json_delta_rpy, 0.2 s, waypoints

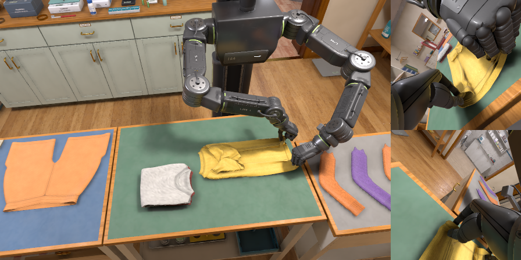R 450 117 828, 10 -8 -99, 4 100 -8, 0, tips 12 28 105, 14 41 105, 5 38 53, -8 36 47, -18 35 43. L 577 119 832, 18 -14 -97, -2 99 -15, 0, tips 12 -31 106, 15 -43 105, 5 -38 54, -9 -36 48, -19 -35 43. Base. Camera 1080 -286 1695, -64 3 -77, 9 99 -4

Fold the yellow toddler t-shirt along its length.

{"right": {"position": {"x": -0.2, "y": 1.4, "z": -10.7}, "rotation": {"roll": 0.1, "pitch": -0.1, "yaw": 0.0}, "thumb": {"thumb_x": 2.9, "thumb_y": 21.0, "thumb_z": -7.8}, "index": {"index_x": 3.9, "index_y": -17.5, "index_z": -8.8}, "middle": {"middle_x": 0.0, "middle_y": -0.5, "middle_z": 0.4}, "ring": {"ring_x": -0.1, "ring_y": 0.2, "ring_z": -0.1}, "little": {"little_x": 0.5, "little_y": -0.8, "little_z": -0.2}}, "left": {"position": {"x": -0.1, "y": 3.6, "z": -9.9}, "rotation": {"roll": 0.1, "pitch": 0.0, "yaw": 0.0}, "thumb": {"thumb_x": 1.7, "thumb_y": -13.5, "thumb_z": -4.2}, "index": {"index_x": 1.1, "index_y": 11.1, "index_z": -4.1}, "middle": {"middle_x": 0.0, "middle_y": 0.8, "middle_z": -0.4}, "ring": {"ring_x": 0.0, "ring_y": -0.1, "ring_z": 0.0}, "little": {"little_x": 0.7, "little_y": 0.4, "little_z": -0.6}}, "base": {"forward": 0.0, "left": -0.1, "turn_left": 0.0}}
